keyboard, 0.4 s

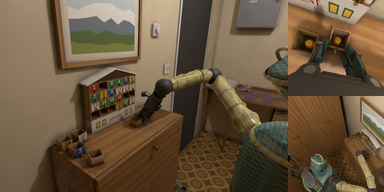R 18 436 939, -39 87 31, 61 -1 79, 49. Camera 468, 1 32 95, 100 -3 0

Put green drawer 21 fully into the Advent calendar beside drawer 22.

> a6 r42 s7 x12
